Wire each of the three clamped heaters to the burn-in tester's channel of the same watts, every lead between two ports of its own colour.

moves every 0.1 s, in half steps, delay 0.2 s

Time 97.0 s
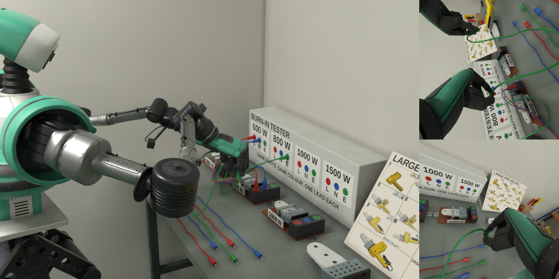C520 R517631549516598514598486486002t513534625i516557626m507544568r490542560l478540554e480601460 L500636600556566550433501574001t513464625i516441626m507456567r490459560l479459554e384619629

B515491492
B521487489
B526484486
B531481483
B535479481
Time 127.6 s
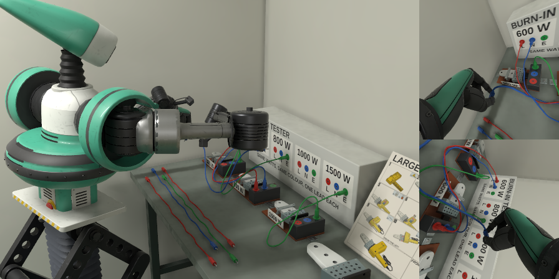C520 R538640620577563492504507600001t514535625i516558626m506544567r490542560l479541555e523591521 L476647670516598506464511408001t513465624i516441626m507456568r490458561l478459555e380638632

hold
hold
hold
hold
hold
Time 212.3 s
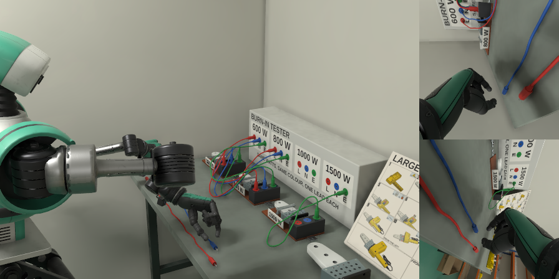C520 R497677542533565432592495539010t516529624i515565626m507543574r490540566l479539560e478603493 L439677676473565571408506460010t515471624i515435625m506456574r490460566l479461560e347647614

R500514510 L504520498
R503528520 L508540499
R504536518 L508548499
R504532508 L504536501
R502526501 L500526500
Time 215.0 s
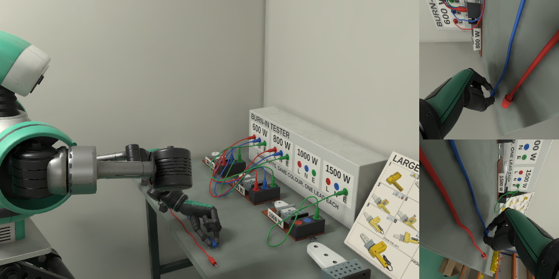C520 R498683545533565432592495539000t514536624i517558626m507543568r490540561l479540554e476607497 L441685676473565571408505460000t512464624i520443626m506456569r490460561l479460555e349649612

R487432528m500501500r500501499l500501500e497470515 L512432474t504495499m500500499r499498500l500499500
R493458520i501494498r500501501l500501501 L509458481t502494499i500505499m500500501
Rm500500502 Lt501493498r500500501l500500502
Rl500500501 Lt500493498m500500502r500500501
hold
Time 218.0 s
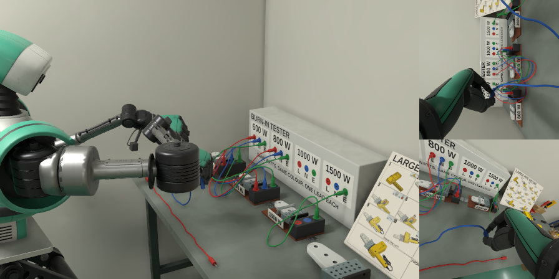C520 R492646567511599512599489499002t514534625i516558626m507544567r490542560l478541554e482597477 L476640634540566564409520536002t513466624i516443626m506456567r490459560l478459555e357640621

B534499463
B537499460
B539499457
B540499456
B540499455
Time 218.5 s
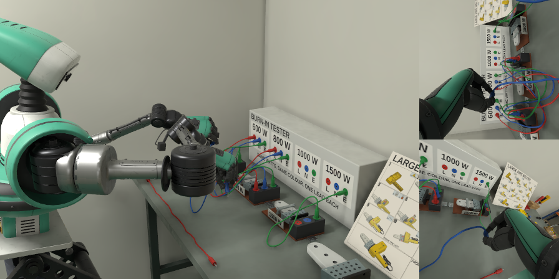C520 R512646560512599511599489488002t514534625i516558626m507544567r490542560l478541554e491597472 L504640628547566559414520547002t513466624i516443626m506456567r490459560l478459555e384640630

B539499456
B538499458
B536499461
B532499465
B528499470
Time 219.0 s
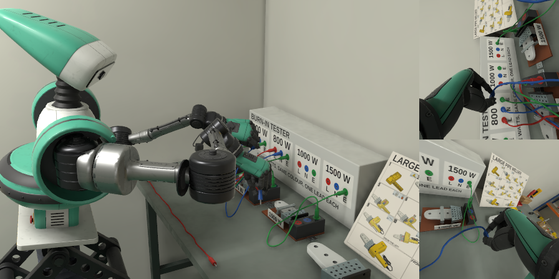C520 R533646549513599509596490474002t514534625i516558626m507544567r490542560l478541554e500597464 L535641618555566552421520558002t513466624i516443626m506456567r490459560l478459555e419640637

B523500475
B517500481
B511500487
hold
hold
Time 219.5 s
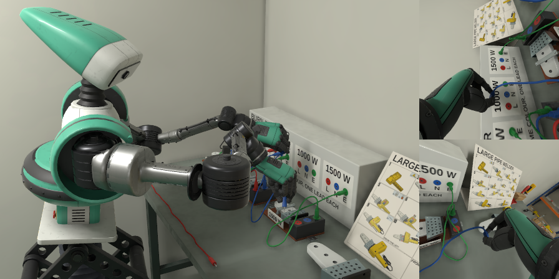C520 R550647538514599507592490463002t514534625i516558626m507544567r490542560l478541554e506597458 L559641606560566545428519567002t513466624i516443626m506456567r490459560l478459555e443640638

hold
hold
hold
hold
R524492515518506496500 L507502463498512499500
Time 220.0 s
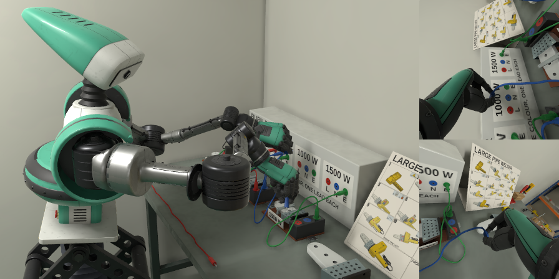C520 R550646536514599507592489462002t514534625i516558626m507544567r490542560l478541554e506597458 L560640605561566544429520568002t513466624i516443626m506456567r490459560l478459555e446640638

R544490527536510492500 L515504422498524496500
R552508530549516487500 L527512388498540493500
R547536527555518486500 L540522383496550492500
R536562522558518485500e485552477 L560534400494552491500
R524574518553516484500t500508498r500499501l501500501 L575542428496544492500
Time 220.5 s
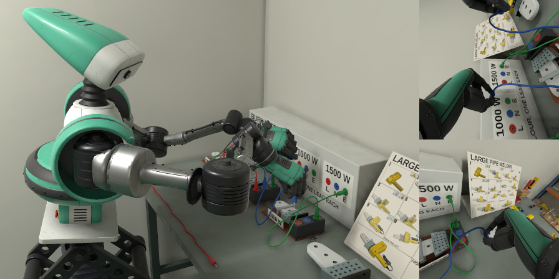C520 R557646542520594526589494454002t514534625i516558626m507544567r490542560l478541554e506601457 L564642591568565534441522578002t513466624i516443626m506456567r490459560l478459555e449641635

R514572515535510489500 L572540469496526495500
R507562510516504495500t500509497i501493498r500500499l501500500 L560534496498512496500t502493498
R502536507t501507498m500500499l500500499 L534520508t502492498i501507498r500500499l501500499
Ri501493498 Lm500500499
Rt502506498m499500500 L500498503t502493499i501506498
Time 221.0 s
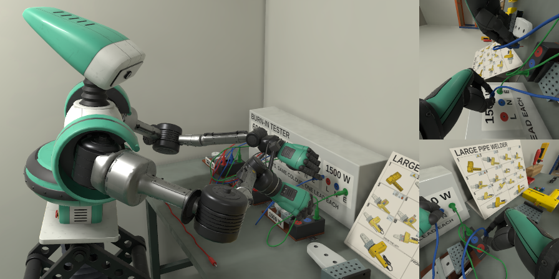C520 R564661547533577554583504445001t513535625i516558626m507544567r490541560l479540555e503613454 L580651575578561509468527591002t513466624i516443626m506456567r490459560l478459555e461635629

R498500499502500501500r500500501l500500501 Lt501495499
Ri501494498 Li500505498m500500501l500500501
Lt502494498r500500501
R500498500
hold
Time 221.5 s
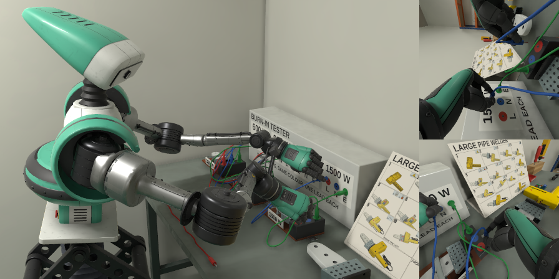C520 R564663548533577555583504445001t513535624i516558626m506544567r490541560l478540554e503614454 L582652575579561509469527591002t514466625i517443626m506456566r490459559l479459554e462635628

R500496500
hold
hold
hold
R511496523 L506520495497498508500
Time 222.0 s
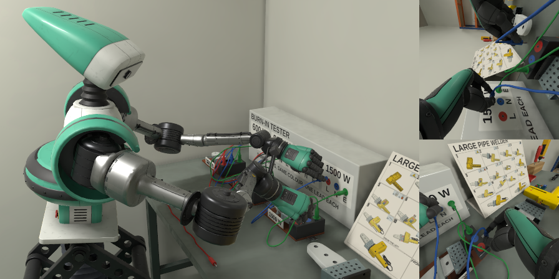C520 R565663548533577555583504445001t513535624i516558626m506544567r490542560l478541555e503614454 L582652575579561509469527591002t514466624i516442626m506456567r490459560l479459555e462635628

R523496544498500499500e517498547 L513538492493496512500
R525504550e519500556 L521542495493496512500
R520512537 L525530503497498508500
R510510520 L516514502t500494499
hold
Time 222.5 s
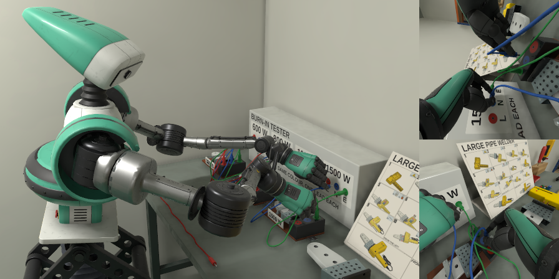C520 R568663554533577555583504445001t513535624i516558626m506544567r490542560l478541555e505614462 L584658575574566508465528590002t514466624i516442626m506456567r490459560l479459555e464635625

L498498499
hold
R500500500
hold
hold
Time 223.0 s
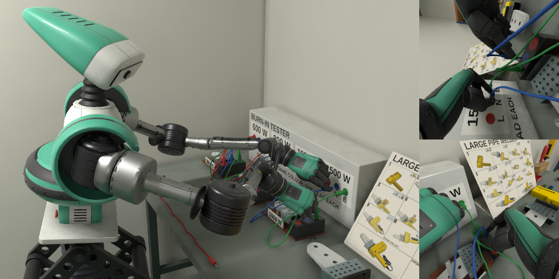C520 R569664557533577555583504445001t513535624i516558626m506544567r490542560l478541555e506615464 L586660575573567508465527590002t513466625i516442626m506456567r490459560l479459555e466634623

R500502500
hold
hold
hold
R500500500 L502498504
R497504500 L505496506
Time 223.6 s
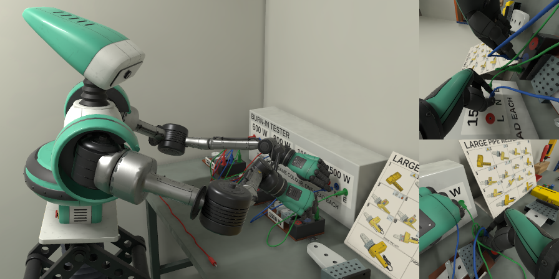C520 R570665557533577555583504445001t513535624i516558626m506544567r490542560l478541555e506615465 L586660575573567508465527589002t513466625i516442626m506456567r490459560l479459555e466634623

R497510500 L511496505
R497512500 L513498502
R500510500
L504498501
hold
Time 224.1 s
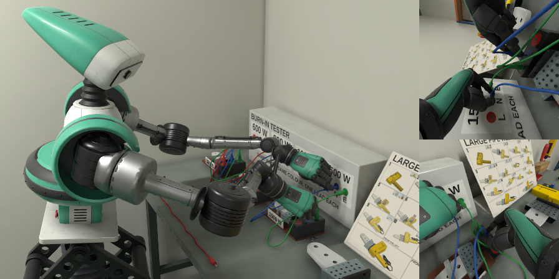C520 R569667557533577555583504445001t514535624i516558626m506544567r490542560l478541555e506616465 L588660576573567508465527589002t514466625i516442626m506456567r490459560l479459555e467634622

hold
hold
R500504500498498499500t501512497i502489497 L503500502502502501500t500489497i501509497
R500508500498496496500t502519494i503482494r500500499l501500499 L506502505503504500500t501483494i503515494m500500499r500500499l500500499
R500512500498496496500t503525490i504476490m501500498r500501498l500500498 L511500505504506501500t502477491i504522491m500500498r500499498l500500498
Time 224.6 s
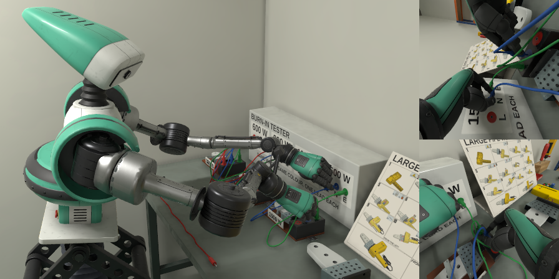C520 R569667557533577555583504445001t514535624i516558626m506544567r490542560l478541555e506616465 L589660576573567508465527590002t514466625i516443626m506456567r490459560l479459555e467633622

R500514500497496498500i504475489m501500497r500501497l500501498 L511502505504504501500t502475490i505524490m500500497r500499497
Rl500501498 L508500503m500500497l500499498
Rm500500498r499501498 Lm500499498r499499498
Rl500500499 Lm500499498l500499499
hold
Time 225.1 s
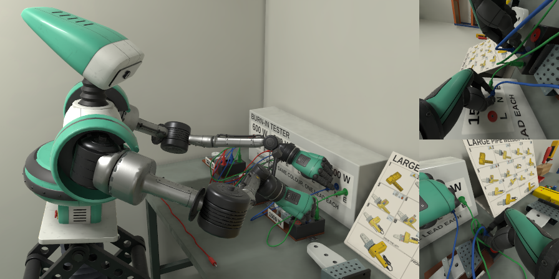C520 R569668557534577554585500447000t514536624i516557626m507544564r490542557l478541552e506617465 L590660576573568508467525591000t514464624i516443626m507456564r490458558l478459552e469632621

R500508500500498500500t503528488i505471486 Lt501482494i504518493r500500499
R501512498498494496500t505534483i507465481 L503502502498498499500t500494498i501506498m500500501r501500500
R501518498495490494500t505535482i507464480m500501499 L500502500495492496500t500501500i499500500
R500524497493486492500i507464479r500500499 L497506498501488486500t500501500i497499500
R500528497493486492500 L496508495507484473500t500502500i499499500r499500500
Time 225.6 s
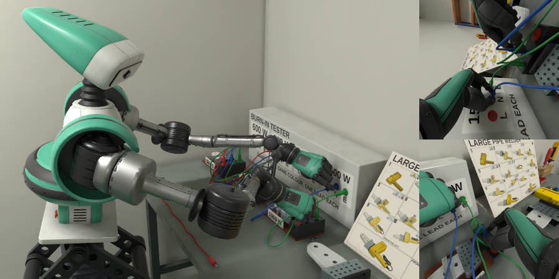C520 R569668557534576555586498449000t514536624i516557626m507545564r490543556l478541551e505617464 L590660577574567508467526591002t514465624i518442626m507455563r490457557l478458552e469632621

R498530499 L496510492513484465500t500502500i499498500
R500532500t503534482 L498508493515484466500t500505500i499495499m500501501r500501502l500501501
R500532500i507463478 L500508497511488478500t501504500m500500502r500502504l501502503
Lt501502500m500502505r500501503l501502505
Lt501499500i500499500m500501503r500500502l500500504
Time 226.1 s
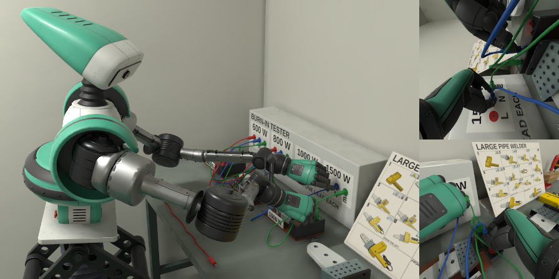C520 R569670557534576555589492456000t519538624i516557626m507545563r490543556l478541551e505618462 L588660576585547523461528588008t514470625i515439626m507455565r490458558l478459552e462642618

Rt503527486i506471483 Lm500502505r500500502l500500503
Rt503527486i506470482 Lm500501504
Rt499498501i500501500m499498511r500497510l501498508 Lr500500502l500500502
Rt501511496i503487494m500498509r500498508l501498507 L505504504m500500502r500500502
Rt499494502i500501501m500499509r500499508l501499507 L505506506m500499502r500500502l501500501
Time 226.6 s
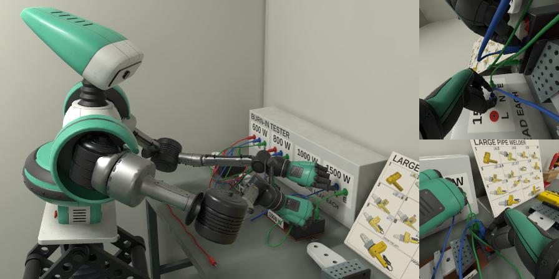C520 R569672555534577554589493455000t516543622i517551624m507545563r490543556l478541551e504618462 L589660576586545524460528588008t515470625i515436626m507458571r490459562l478460557e461646616

Rt499499501i499498499 L504506508r500500502
Rt499501500i499495498m500500501r501500500l501500500 L504504508r500500502l501501501
Ri500495498m500500498r500500498l500500498 Lm499500501
Lr500501501
Lt500499500i500501500r500501501
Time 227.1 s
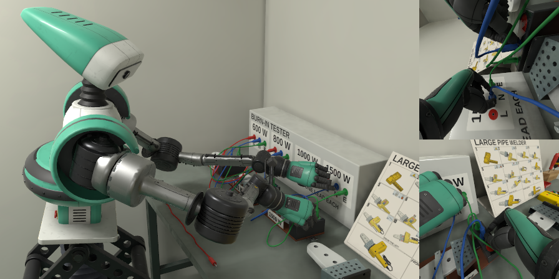C520 R569672556533577555589493455000t515543622i517554625m507543574r490541565l479539559e504618462 L589660577586545525460528588008t515470625i515436626m507457573r490459565l479461559e461645616

R505508511502508507500i500497499e505498516 L503504500t500494500i500505500
R505502511510522517500t500499500i501500500m500500501r500500501l500500501e507498525 L504504498i500505500
R505498511510524517500i500501500 Lt500495500i501506500
R503500510506514509500t501498500i500502500 Lt500499500i500503500
R501500508t503497501i500502500 Lt502483494i503516494m500500499r500500498l500500499
Rt503495501i500503500 L500502500t504469486i506529485m500500497r500500497l500500497
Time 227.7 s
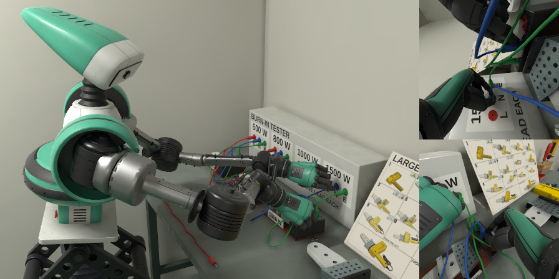C520 R569672556533577554584502446000t512542622i516556625m507543572r490540564l478539558e505618464 L589661576586545524460528588002t515466625i516440626m506457574r490460566l479461560e461645616

Rt503490503i499506500m500500501r500500501 L505502504502502501500t505461478i508537477r500500497l501500497
Rt504486503i499506500l501500501 L509500509504504501500t505462479m500500497r500500497
R501494508495500504500t505484504i499504500 L513498512506504502500t505465482i507533481m500500497r500500497l501499497
R504486508485500507500 L517498515508504503500t505464481i507535480m500500497r500500497
R507478508479500509500t500500501 L520498517508502503500t506462479i508537478m500500497r500500497l500500498
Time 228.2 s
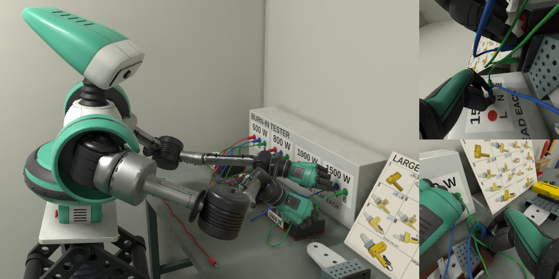C520 R569672557533577554583503445003t514535623i516562625m507543574r490540565l478539559e505618465 L590661576586545524462526588000t515463624i516443625m506457571r490460563l479461557e462644617

R507476508476500510500t499504499 L520498520504502501500m500500497r500499497l500500498
R504484505480500507500m500500501 L520498520m500500497l500500498
R505494504
Rt499500500 L519500519m500500497r500499498l500499499
hold
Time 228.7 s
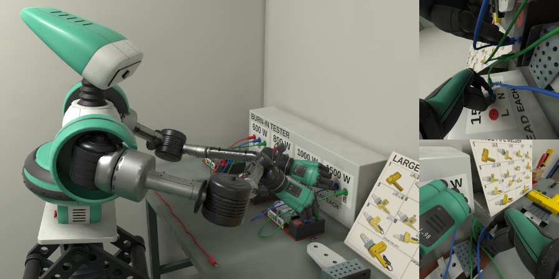C520 R569667558528587541583500444008t516530624i515563625m507543574r490541566l479539559e508614472 L591661577586546523464522591000t517463624i516442625m506456566r490459558l479460553e465638620

hold
Lm500499499r499499499l500499499
hold
R506506505
hold
hold
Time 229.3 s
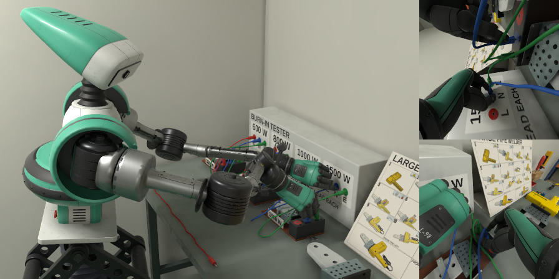C520 R569667557528587540583499444008t515530624i515563625m507543575r490541566l479539559e508614472 L591661578586546523464522591000t517462624i516442625m506455563r490458556l478458551e465638620

hold
hold
R502504501t500501500i500499500 L506496512495494496500t501469484i506533482r500499500
R499504502t500504500i500496500 L498484506488490493500t498495498i502511496m500500501r500500501l500500501
Rt500502500 L495482506488492493500t495512504i499494501m500501505r500502503l500500503
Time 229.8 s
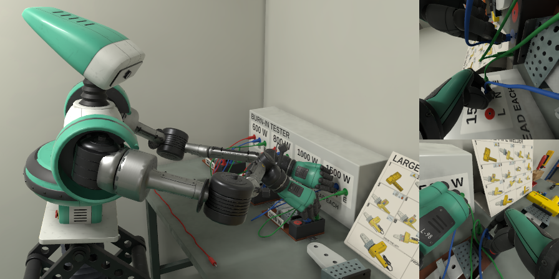C520 R570668558527587540583500444008t515530624i515563625m507543575r490541566l479539559e508614473 L593663578585547523464521591000t522452620i517447624m506455563r490458556l478458551e466637620

Rt500499500i501495500 L495484506t494518504i498489501m500501504r500502506l500501504
Ri501495500 Lt494516503m500501507r500501504l501502505
R499500502i501495500 Li498494499l500501503
R499506502498498499500i500495500 Lm500500505r500500502l500500502
R497512500498494496500t500506499i500495498m500500499 Ll500500502
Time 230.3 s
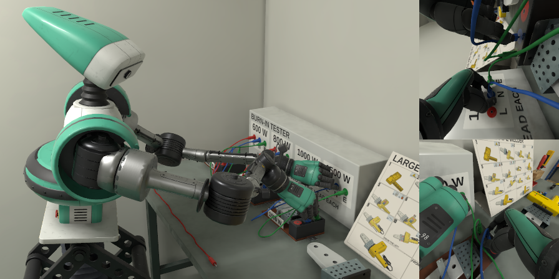C520 R570668558527587540583500444005t515530624i516557626m507543575r490541566l479539559e508614473 L592661579586545524461528588008t516469624i516435626m506457570r490460561l478460556e463641618

R497516500498492496500t502518495i503484493m500500497r500500498l500500498 Lt499502500i500501500m500500502r500500502
R497516500498492496500t503530487i506472484r500500497 Lr500500502l501500501
R496518499498494499500t505536481i508465477m500500497l501500497 Lr500500502l501500501
R497522498497496500500t504535482m500500497r500500497 Lr500500502
Rt503533483m500500497r500500497l501501498 Lt499501500i500501500l500501501
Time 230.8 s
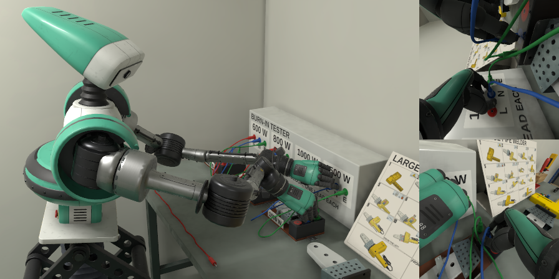C520 R570670558529587540586496448000t516535623i517554625m507544572r490540563l479539558e507615472 L592661579586545524461528588010t516471624i515434625m506457574r490460564l478460558e463642618

Rt502530484i507468480m500500497l500500498
Rt500526486i506470481m500500497r500500497l500500498 Lt500492498i501509498
Rm500500497l500500498 Lt501480493i503521493m500500497r500500497l501500497
Rt494490504i499502502m500500507r500500506l500499505 Lt503469487i505530487
Ri499501502 Lt500509503i500498501m500500501r500500501l501500501
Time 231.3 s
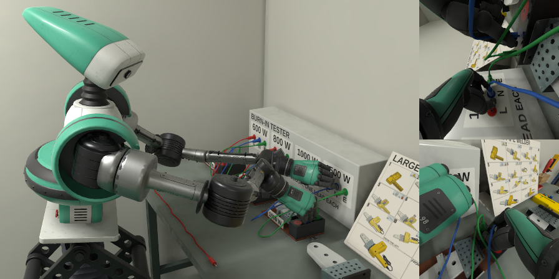C520 R570672560528587541586496450000t521544620i517551623m507544567r490540559l479540554e507616473 L592661579586545524461528587005t515467623i515436625m506457574r490460566l478461559e463642618

R494510488 Lt500513504r500500502l500500502
Rt500515495i502488494m499500500r500501500l500501500e500496493 Lt499515504i498496501r500500502
Rt500518494i503485493m500500498 L500500500t499508501r500500501
R496504495502508504500t500506498i501495498m500500499r500500499l500500499
R498500493504514508500t499497500i499501500m501500501r500499501l500499500 Li500501500
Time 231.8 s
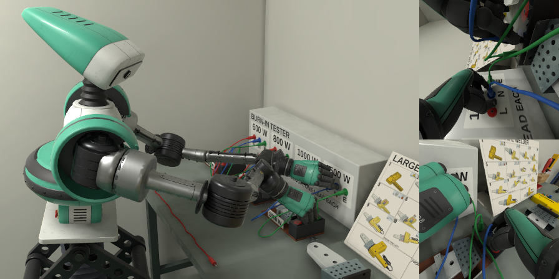C520 R570672559528587540586496450000t519538624i517553625m506543574r490541565l478539559e507615472 L592661579586545524461528588011t516472625i515434626m506457574r490460565l478461559e463642618

R499498494502512507500t498496500i498501500m500500501
Rt499496500i499501500 Lt499501500
Rt499497500i499501500 Li500501500
Rt499494500i498506499 Lt499500501
Rt498494501i498508499l501500501 Lt499499501i500501500
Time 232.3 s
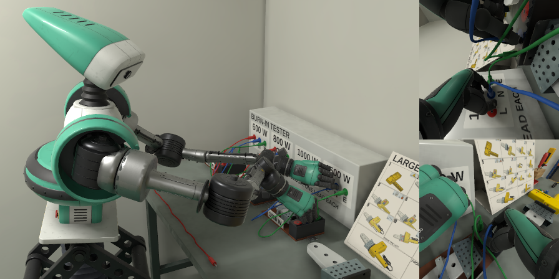C520 R570672558528587540583500444001t518534624i518557626m507543574r490540565l478538559e508615474 L592661579586546524461528587013t516473624i515435626m506457574r490460566l478461559e463642618

Rt498496501i498508499
R503494500t498500500i498506499m500500501 Lt498498500
R503486500t498501500i498504499l500501500 Lt498498499
R504480501t499506499i500496499m499500500
R502482501t500512497i502488498m500500497r500501498l500501498
